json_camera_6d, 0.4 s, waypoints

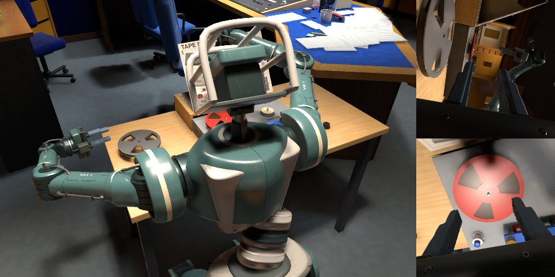R 61 -224 1305, 2 81 59, 91 -26 33, 68. L -393 -16 1239, 84 -34 43, -2 -81 -59, 32. Base. Camera 838, -2 -81 -59
{"right": {"position": [0.061, -0.224, 1.305], "rotation": [-0.418, -0.527, 0.740, 0.908, -0.260, 0.328], "gripper": 0.068}, "left": {"position": [-0.393, -0.016, 1.239], "rotation": [-0.548, -0.483, 0.683, -0.022, -0.808, -0.589], "gripper": 0.032}, "base": [0.000, 0.000, 0.000]}

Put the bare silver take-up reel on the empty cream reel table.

{"right": {"position": [0.061, -0.224, 1.305], "rotation": [-0.418, -0.527, 0.740, 0.908, -0.260, 0.328], "gripper": 0.068}, "left": {"position": [-0.389, 0.049, 1.289], "rotation": [-0.548, -0.482, 0.683, -0.023, -0.808, -0.589], "gripper": 0.032}, "base": [0.000, 0.000, 0.000]}
